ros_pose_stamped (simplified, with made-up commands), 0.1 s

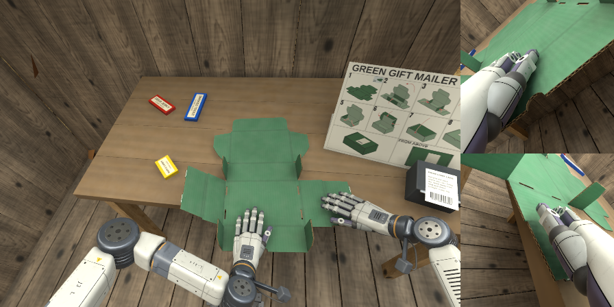R 571 -384 768, 13 22 -97, 50 83 26, 29, tips 55 104 75, 27 143 96, 4 154 102, -18 145 97, -40 123 85. L 478 -106 751, 33 -1 -94, -94 2 -33, 33, tips 56 -104 75, 27 -146 93, 4 -157 97, -18 -148 94, -40 -123 85. Base. Camera 256 -143 1533, 58 18 -80, 16 -98 -10
right_pose: {position: {x: 0.5713, y: -0.3840, z: 0.7683}, orientation: {x: 0.266, y: 0.955, z: 0.126, w: 0.035}}
right_gripper: {position: 0.0293}
right_thumb: {thumb_x: 0.0551, thumb_y: 0.1040, thumb_z: 0.0747}
right_index: {index_x: 0.0270, index_y: 0.1431, index_z: 0.0964}
right_middle: {middle_x: 0.0043, middle_y: 0.1535, middle_z: 0.1018}
right_ring: {ring_x: -0.0176, ring_y: 0.1450, ring_z: 0.0972}
right_little: {little_x: -0.0404, little_y: 0.1228, little_z: 0.0853}
left_pose: {position: {x: 0.4783, y: -0.1064, z: 0.7513}, orientation: {x: -0.691, y: 0.703, z: -0.121, w: 0.116}}
left_gripper: {position: 0.0328}
left_thumb: {thumb_x: 0.0560, thumb_y: -0.1036, thumb_z: 0.0747}
left_index: {index_x: 0.0267, index_y: -0.1459, index_z: 0.0934}
left_middle: {middle_x: 0.0041, middle_y: -0.1570, middle_z: 0.0972}
left_ring: {ring_x: -0.0179, ring_y: -0.1477, ring_z: 0.0940}
left_little: {little_x: -0.0400, little_y: -0.1231, little_z: 0.0850}
base: {forward: 0.0000, left: 0.0000, turn_left: 0.000}

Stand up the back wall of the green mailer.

right_pose: {position: {x: 0.5718, y: -0.3835, z: 0.7447}, orientation: {x: 0.268, y: 0.955, z: 0.126, w: 0.035}}
right_gripper: {position: 0.0297}
right_thumb: {thumb_x: 0.0552, thumb_y: 0.1043, thumb_z: 0.0749}
right_index: {index_x: 0.0270, index_y: 0.1431, index_z: 0.0963}
right_middle: {middle_x: 0.0038, middle_y: 0.1536, middle_z: 0.1021}
right_ring: {ring_x: -0.0177, ring_y: 0.1442, ring_z: 0.0980}
right_little: {little_x: -0.0396, little_y: 0.1224, little_z: 0.0848}
left_pose: {position: {x: 0.4778, y: -0.1051, z: 0.7354}, orientation: {x: -0.691, y: 0.706, z: -0.111, w: 0.109}}
left_gripper: {position: 0.0306}
left_thumb: {thumb_x: 0.0561, thumb_y: -0.1036, thumb_z: 0.0747}
left_index: {index_x: 0.0267, index_y: -0.1443, index_z: 0.0960}
left_middle: {middle_x: 0.0041, middle_y: -0.1543, middle_z: 0.1008}
left_ring: {ring_x: -0.0175, ring_y: -0.1445, ring_z: 0.0974}
left_little: {little_x: -0.0400, little_y: -0.1227, little_z: 0.0854}
